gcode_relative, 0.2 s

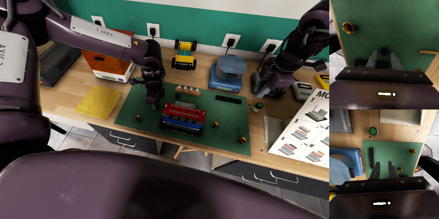R 530 -266 946, 0 0 -100, -99 -13 0, 24. L 460 147 810, 0 0 -100, 100 0 0, 38. Base. Camera 122 16 1359, 50 13 -86, 24 -97 0

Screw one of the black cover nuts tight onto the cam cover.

T2 G91 G1 X0.0 Y-0.4 Z-14.0
